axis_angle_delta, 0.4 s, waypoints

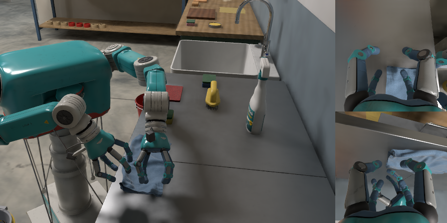R 655 -49 77, 38 42 -82, -26 91 33, 56, tips 0 -35 123, 34 0 123, 0 35 123, -35 0 123. L 738 8 67, 54 -40 -74, -11 -90 41, 68, tips 0 40 123, 40 0 123, 0 -41 123, -41 0 123. Camera 1265 -362 653, -68 53 -50, 60 80 2

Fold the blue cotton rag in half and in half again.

right position: 0.0 0.0 0.4; thumb: 0.0 0.0 0.0; index: 0.0 0.0 0.0; middle: 0.0 0.0 0.0; ring: 0.0 0.0 0.0
left position: 0.1 0.0 0.7; rotation: -0.60 -0.79 -0.16 0.2; gripper: 6.7; thumb: 0.0 0.0 0.0; index: 0.0 0.0 0.0; middle: 0.0 0.0 0.0; ring: 0.1 0.0 0.0
